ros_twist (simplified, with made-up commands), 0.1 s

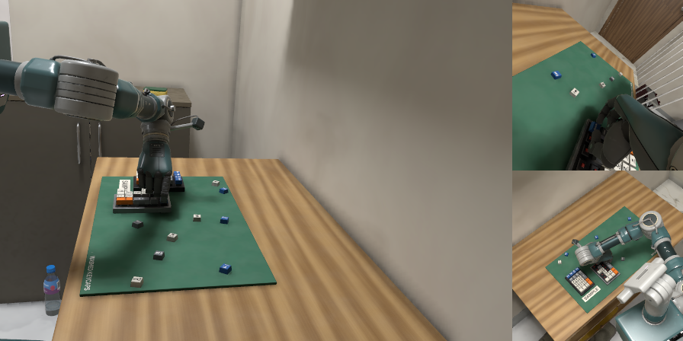R 503 -47 30, 1 0 -100, 15 -99 1, 4, tips 18 33 106, 19 60 108, 6 44 64, -10 42 57, -21 41 52. Base. Camera 634 -1065 463, 8 95 -32, 99 -5 9

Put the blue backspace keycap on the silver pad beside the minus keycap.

twist: {linear: {x: 0.001, y: -0.001, z: -0.006}, angular: {x: 0.00, y: 0.00, z: 0.00}}
gripper: {position: 0.000}
thumb: {thumb_x: -0.002, thumb_y: -0.017, thumb_z: 0.013}
index: {index_x: 0.000, index_y: 0.019, index_z: 0.007}
middle: {middle_x: 0.000, middle_y: 0.000, middle_z: 0.000}
ring: {ring_x: 0.000, ring_y: 0.000, ring_z: 0.000}
little: {little_x: 0.000, little_y: 0.000, little_z: 0.000}
cmd_vel: {linear: {x: 0.000, y: 0.000}, angular: {z: 0.00}}
